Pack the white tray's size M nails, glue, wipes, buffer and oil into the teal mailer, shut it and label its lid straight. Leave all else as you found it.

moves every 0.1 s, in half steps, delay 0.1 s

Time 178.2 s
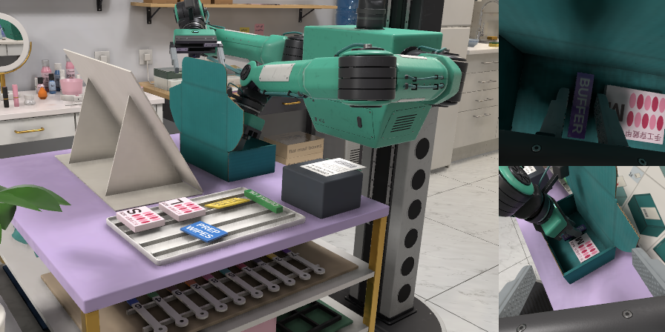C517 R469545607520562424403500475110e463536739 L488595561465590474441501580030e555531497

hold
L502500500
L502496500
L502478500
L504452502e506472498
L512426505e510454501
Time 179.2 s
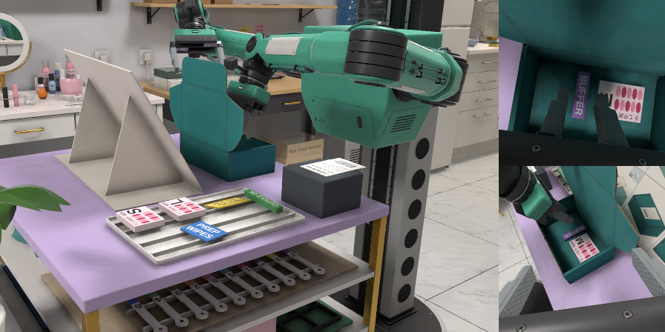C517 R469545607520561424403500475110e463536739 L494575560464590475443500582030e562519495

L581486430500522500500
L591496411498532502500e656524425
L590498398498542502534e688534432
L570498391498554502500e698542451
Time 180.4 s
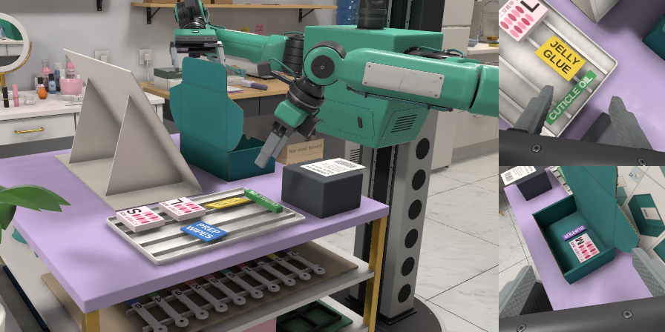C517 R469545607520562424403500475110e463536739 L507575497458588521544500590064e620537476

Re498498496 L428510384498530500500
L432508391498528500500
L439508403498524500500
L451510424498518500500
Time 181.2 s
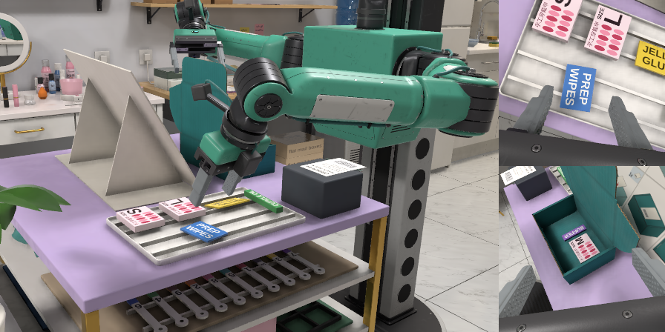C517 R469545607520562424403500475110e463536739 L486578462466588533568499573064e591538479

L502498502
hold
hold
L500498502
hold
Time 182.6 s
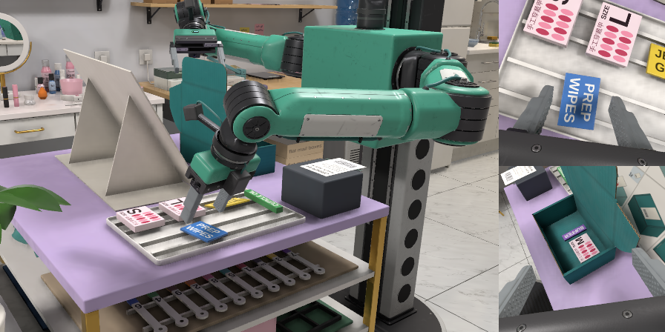C517 R469545607520562424403500475110e463536739 L482591466466588532569500573064e589544479

L502522502
hold
hold
L502498500500500500460
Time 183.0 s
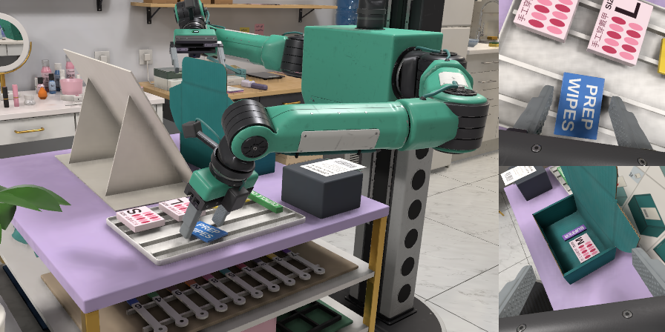C517 R469545607520562424403500475110e463536739 L482594467466588532569500573064e589545479

L502498500500500500460
L502498500500500500460
L502498502500500500490
L502494502500500500490
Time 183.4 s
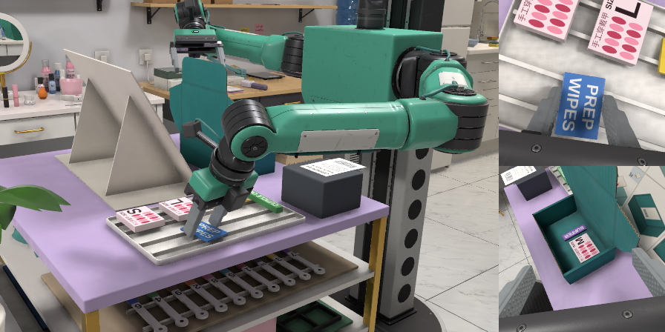C517 R469545607520562424403500475110e463536739 L482594466466588532569500573047e589545480

L502476502500500500490
L502456500
L502446500
L504452500
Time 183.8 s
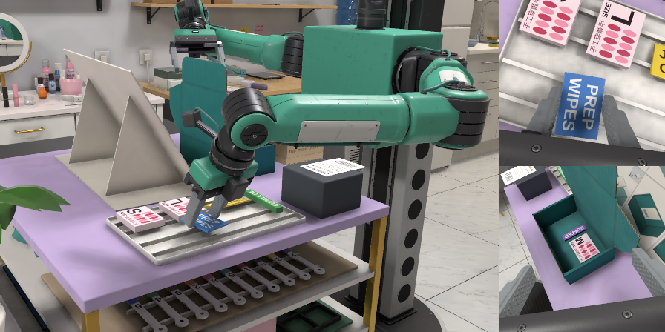C517 R469545607520562424403500475110e463536739 L482587466466588532569500573047e589542479

L502470502
hold
hold
hold
hold
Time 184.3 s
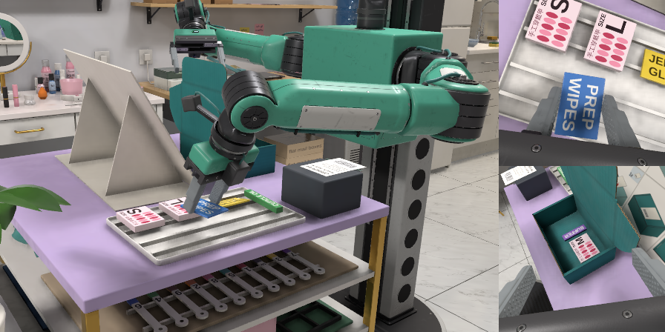C517 R469545607520562424403500475110e463536739 L482584467466588532569500573047e589541480

L504498500
hold
hold
hold
L513484519
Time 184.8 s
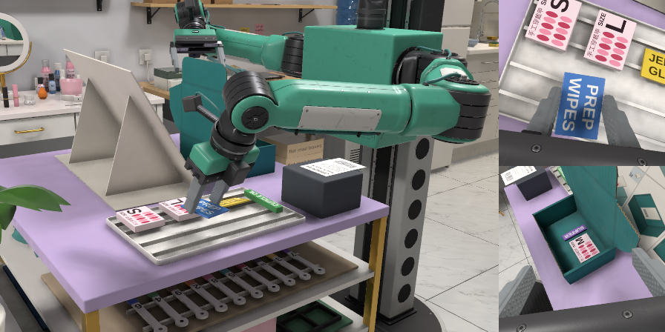C517 R469545607520562424403500475110e463536739 L483584467466588532569500573047e589541479

L525468538
L541450563500496502500
L554446584500492502500
L565458603500482500500
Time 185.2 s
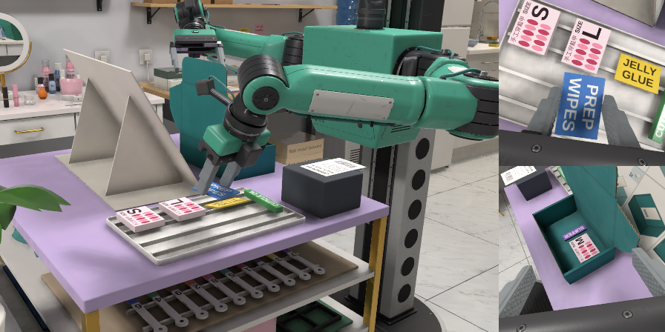C517 R469545607520562424403500475110e463536739 L490576479464588531566501575047e601538477

L570478615502472500500e587484492
L573492622502464500500e585486496
L573498624502460500500e568486501
L565500625502454498500e548486502
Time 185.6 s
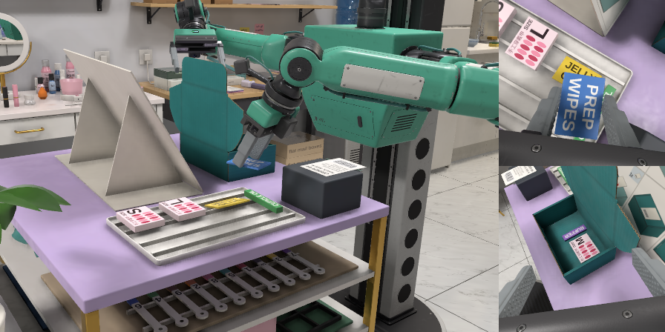C517 R470545607520562424403500475110e463536739 L506573506457588519543501590047e619534476

L555500626502446498500e520480501
L539500621502436500500
L526500614502432500500
L506500611502430498500
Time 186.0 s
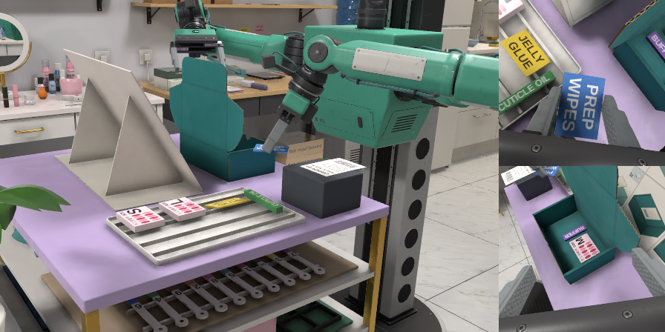C517 R470544607520562424403500475110e463536739 L513573528453588502504500600047e616529477

L488498613502428498500e344450522
L461498615502436500500e316446542
L435498614502448502500e309452566
L416498608500460502500
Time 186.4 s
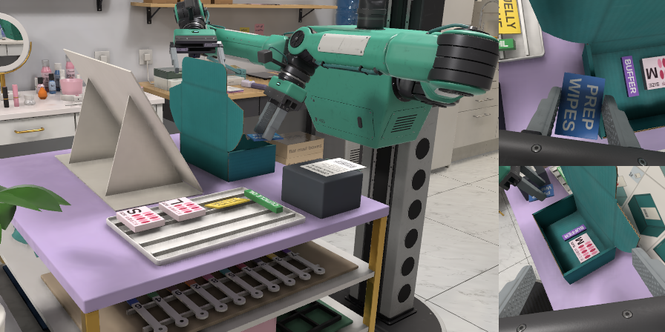C517 R469545607520562424403500475110e463536739 L505573552457589482460500592047e581519485

L406498601500470502500
L411500590502478502500
L424506575502482502500e400494581
L442526550500486502500e429506559
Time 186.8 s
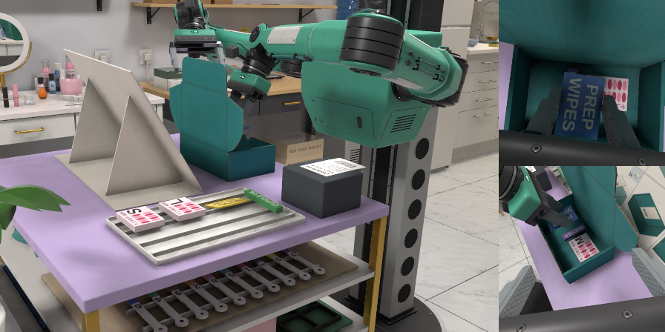C517 R469545607520562424403500475110e463536739 L487574571462588473444500583047e552516504

L460550525500492502500
L476566504
L488568493
L495558492
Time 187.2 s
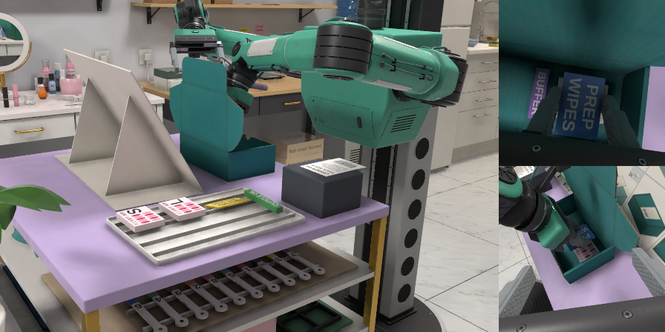C517 R469545607520562424403500475110e463536738 L480586573462588472441500581047e544523509

L498544496
L502526500
L504510500500498500511
hold
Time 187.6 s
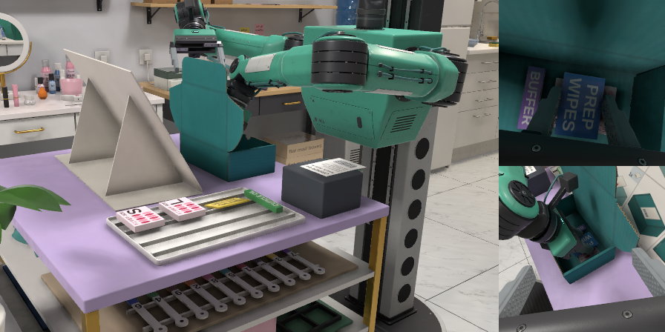C517 R469545607520562424403500475110e463536739 L479593573462588472441500580053e544527508

hold
hold
hold
L502498500
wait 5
L504498498
hold
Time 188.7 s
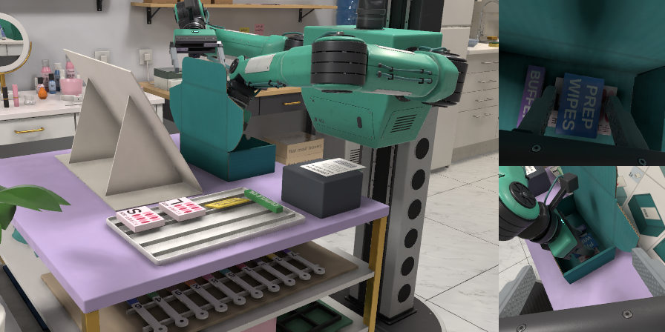C517 R469545607520562424403500475110e463536739 L480593573462588472440500580058e544527508

hold
hold
L502476500
L504454500
L512430505
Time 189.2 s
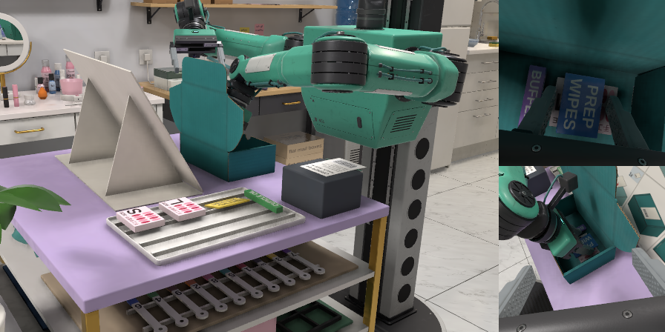C517 R469545607520562424403500475110e463536739 L480590573462588471440500580058e544524508

L519418507500502500474e514452499
L526426498500506500500e525456488
L532446480500514500500e538472475
L541468455500524498500
